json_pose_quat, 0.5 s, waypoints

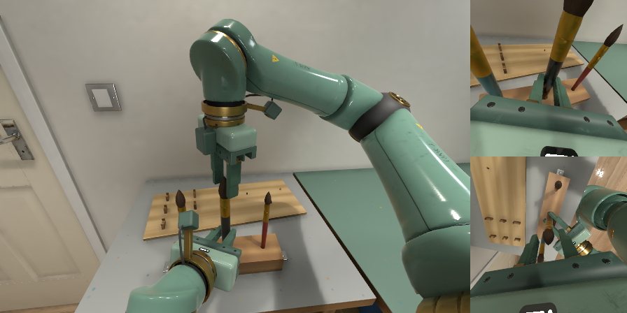R 452 -224 1047, 2 1 -100, -100 7 -2, 40. L 451 -222 917, 51 -78 -36, -84 -54 0, 19. Base. Head -38 27. Camera 205 -56 1257, 70 -55 -46, -61 -79 0
{"right": {"position": [0.452, -0.224, 1.047], "rotation": [0.011, -0.682, 0.731, -0.004], "gripper": 0.040}, "left": {"position": [0.451, -0.222, 0.917], "rotation": [0.272, 0.724, -0.393, 0.498], "gripper": 0.019}, "base": [0.000, 0.000, 0.000], "head": [-0.662, 0.472]}

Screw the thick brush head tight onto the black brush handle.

{"right": {"position": [0.450, -0.269, 1.094], "rotation": [0.007, -0.909, 0.417, -0.009]}, "left": {"position": [0.442, -0.209, 0.917], "gripper": 0.032}, "head": [-0.660, 0.472]}
